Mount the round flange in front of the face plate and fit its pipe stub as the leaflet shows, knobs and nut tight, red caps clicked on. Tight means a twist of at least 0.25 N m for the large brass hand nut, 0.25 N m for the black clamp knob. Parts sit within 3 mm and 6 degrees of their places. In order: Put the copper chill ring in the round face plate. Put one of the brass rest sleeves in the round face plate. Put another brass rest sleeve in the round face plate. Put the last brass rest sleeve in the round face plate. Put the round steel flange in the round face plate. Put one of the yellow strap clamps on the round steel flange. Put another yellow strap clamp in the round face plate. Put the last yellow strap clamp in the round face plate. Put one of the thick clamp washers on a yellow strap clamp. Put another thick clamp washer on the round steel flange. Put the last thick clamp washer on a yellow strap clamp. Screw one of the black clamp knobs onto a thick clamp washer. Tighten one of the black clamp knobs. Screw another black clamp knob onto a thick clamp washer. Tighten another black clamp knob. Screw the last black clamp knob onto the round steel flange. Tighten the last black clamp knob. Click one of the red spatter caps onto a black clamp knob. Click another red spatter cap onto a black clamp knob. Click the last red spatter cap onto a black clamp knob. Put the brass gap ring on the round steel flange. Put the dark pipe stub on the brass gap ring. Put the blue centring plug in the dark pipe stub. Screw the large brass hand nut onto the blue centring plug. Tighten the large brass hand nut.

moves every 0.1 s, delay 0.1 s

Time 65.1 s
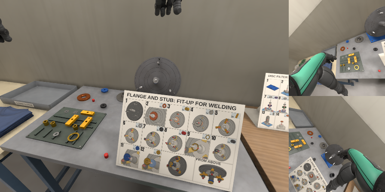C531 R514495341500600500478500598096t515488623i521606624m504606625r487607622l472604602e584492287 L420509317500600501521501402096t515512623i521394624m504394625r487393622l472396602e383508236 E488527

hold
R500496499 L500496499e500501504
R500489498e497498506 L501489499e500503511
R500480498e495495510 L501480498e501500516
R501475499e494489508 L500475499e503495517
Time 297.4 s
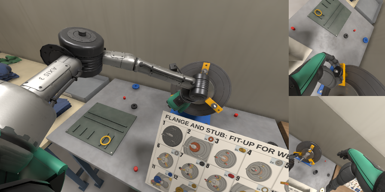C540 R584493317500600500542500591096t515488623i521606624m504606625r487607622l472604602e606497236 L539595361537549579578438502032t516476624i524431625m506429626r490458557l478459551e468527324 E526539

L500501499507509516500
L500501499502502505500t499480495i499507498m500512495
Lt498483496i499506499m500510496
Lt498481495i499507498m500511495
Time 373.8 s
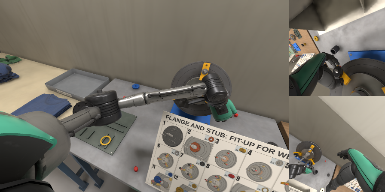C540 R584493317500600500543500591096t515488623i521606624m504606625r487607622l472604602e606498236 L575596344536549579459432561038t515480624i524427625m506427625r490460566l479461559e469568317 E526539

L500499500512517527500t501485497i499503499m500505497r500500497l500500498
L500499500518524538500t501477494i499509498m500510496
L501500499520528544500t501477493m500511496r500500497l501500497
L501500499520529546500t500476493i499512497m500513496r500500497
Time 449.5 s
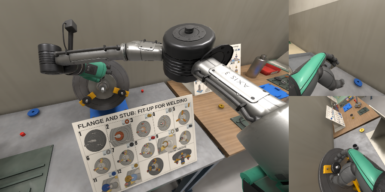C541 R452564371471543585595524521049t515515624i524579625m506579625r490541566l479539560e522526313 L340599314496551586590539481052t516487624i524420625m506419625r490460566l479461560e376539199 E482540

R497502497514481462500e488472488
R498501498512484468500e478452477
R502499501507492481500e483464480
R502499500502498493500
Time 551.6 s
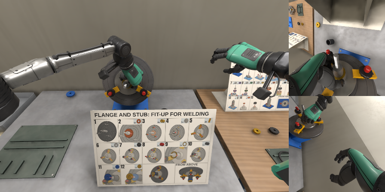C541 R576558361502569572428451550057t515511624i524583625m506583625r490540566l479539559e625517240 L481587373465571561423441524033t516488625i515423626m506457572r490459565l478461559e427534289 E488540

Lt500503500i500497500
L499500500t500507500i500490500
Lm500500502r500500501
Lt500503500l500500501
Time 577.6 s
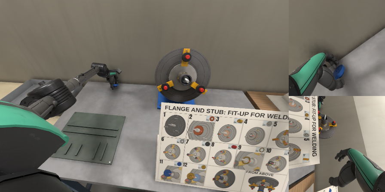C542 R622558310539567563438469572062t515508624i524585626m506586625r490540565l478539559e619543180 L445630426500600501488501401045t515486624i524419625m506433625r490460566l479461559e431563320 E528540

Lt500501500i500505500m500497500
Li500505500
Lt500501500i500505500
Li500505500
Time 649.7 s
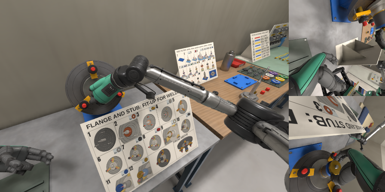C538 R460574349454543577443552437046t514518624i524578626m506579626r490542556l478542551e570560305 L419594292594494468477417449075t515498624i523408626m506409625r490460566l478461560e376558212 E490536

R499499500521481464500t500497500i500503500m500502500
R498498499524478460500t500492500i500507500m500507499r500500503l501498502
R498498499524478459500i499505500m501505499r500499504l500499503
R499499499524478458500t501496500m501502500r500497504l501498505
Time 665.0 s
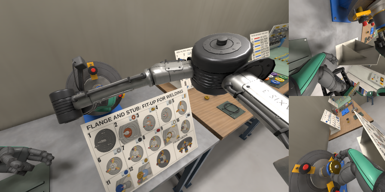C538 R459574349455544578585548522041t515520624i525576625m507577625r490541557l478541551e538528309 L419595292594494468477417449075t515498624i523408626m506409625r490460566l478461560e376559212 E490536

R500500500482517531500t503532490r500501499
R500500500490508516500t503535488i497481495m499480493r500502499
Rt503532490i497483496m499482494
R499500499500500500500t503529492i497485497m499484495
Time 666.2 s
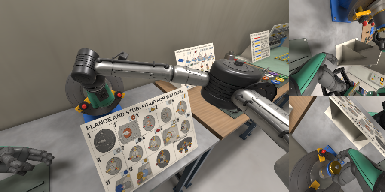C538 R459574349454544577542587475041t513519624i524575625m506576625r490543556l478542551e549538311 L419595292594494468478417449075t515498624i523408626m506409625r490460566l478461560e376559212 E490536

hold
R499500499490510518500
R499500499481518533500t508536488
R500500500484514527500
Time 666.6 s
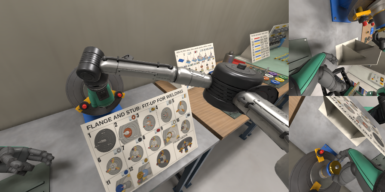C538 R460575349455544578518590460041t512520624i524574625m506576625r490543556l478542551e554543311 L419595292594494468477417449075t515498624i523408626m506409625r490460566l478461560e376559212 E490536

hold
hold
Rt511534489i497485496
R497499499499501504500
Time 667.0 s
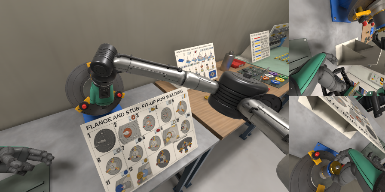C538 R460575350454544577508588454040t512520624i524573625m506576626r490543556l478542551e556545311 L419595292594494468477417449075t515498624i523408626m506409625r490460566l478461560e376559212 E490536

R497499499491508517500t510533490m499481494
R498499499484515528500
R498499499487512523500
Rt511534489
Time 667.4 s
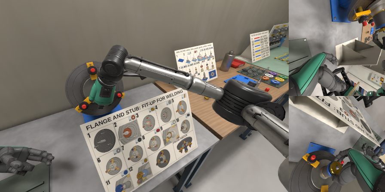C538 R460575349454544577479579442040t510520624i524572625m507577626r490543556l478542551e562552309 L419595292594494468478417449075t515498624i523408626m506409625r490460566l478461560e376559212 E490536

hold
Rt514534489m498479493
Rt511527493i498489497m498484495
Rt504509499i499496500m499494499
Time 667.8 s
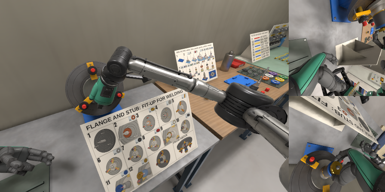C538 R460575350454544577478578442040t511520624i525572625m507577625r490543556l478542551e562553309 L419595292594494468478417449075t515498624i523408626m506409625r490460566l478461560e376559212 E490536

R496497498499501502500t499500500i500501500m500501500
Rt499499500i499501500m500501500
Rt499499500i499501500m500501500
R499499500t499498500i499500500m500502500
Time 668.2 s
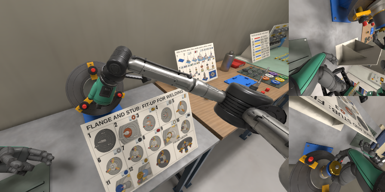C538 R460575349454544577476577441046t511517624i525577626m507579626r490543556l478542551e563553309 L419595292594494468477417449075t515498624i523408626m506409625r490460566l478461560e376559212 E490536

Rt500494500i499503500m500505500r500499501l500499501
Rt502489500i499510500m500510500r500499502
Rt504487500i499517499m499513500r500498506l501498505
Rt503492500i499511500m499508500r500499504l501499503
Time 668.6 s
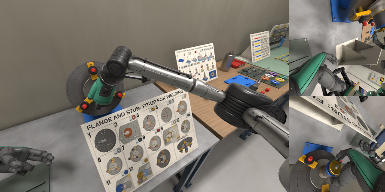C538 R459575349454544577476577441067t512507624i524587626m507590626r490542558l478541553e562553309 L419595292594494468477417449075t515498624i523408626m506409625r490460566l478461560e376559212 E490536

Rt502496500i500503500m499502500r500499507l501499506
Rt501499500m500498500r500499505
R501499499t501500500r500499503l500499504
R505496492r500500502
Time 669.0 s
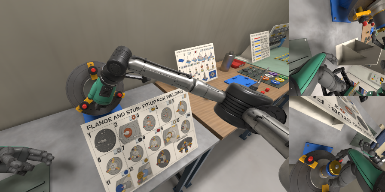C538 R460575349454544577476577441073t515503624i524591626m506591626r490540565l479539559e563553309 L419595292594494468477417449075t515498624i523408626m506409625r490460566l478461560e376559212 E490536

R509491486r500500501e511495501
R512482486
R514474490
R516464495
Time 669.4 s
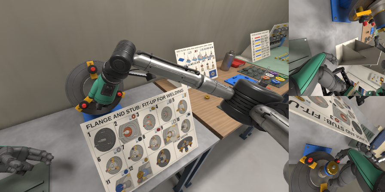C538 R464567344454544577476577442073t515503624i524591626m506591626r490540566l478539560e567549309 L419594292594494468477417449075t515498624i523408626m506409625r490460566l478461560e376558212 E490536

R518459498
R518457500
R517458500500500500500
R515465499
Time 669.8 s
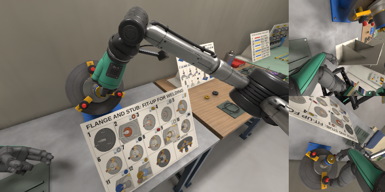C538 R471552344454544577476577442073t515503624i524591626m506591626r490540566l478539560e570544309 L419594292594494468477417449075t515498624i523408626m506409625r490460566l478461560e376558212 E490536

R511475498
R506487499
hold
hold
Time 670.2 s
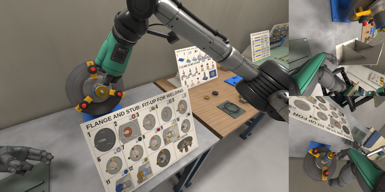C538 R475543343454544577476577442073t515503624i524591626m506591626r490540566l478539560e572539309 L419594292594494468477417449075t515498624i523408626m506409625r490460566l478461560e376558212 E490536

hold
hold
hold
hold
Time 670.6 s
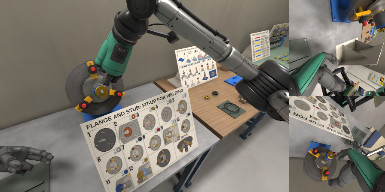C538 R475543343454544577476577442073t515503624i524591626m506591626r490540566l478539560e572539309 L419594292594494468477417449075t515498624i523408626m506409625r490460566l478461560e376558212 E490536

hold
hold
R500499500
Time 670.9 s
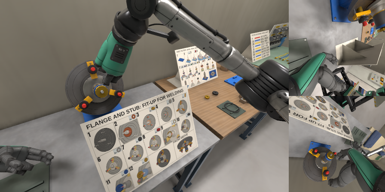C538 R475543343454544577476577442073t515503624i524591626m506591626r490540566l478539560e572539309 L419594292594494468477417449075t515498624i523408626m506409625r490460566l478461560e376558212 E490536

done
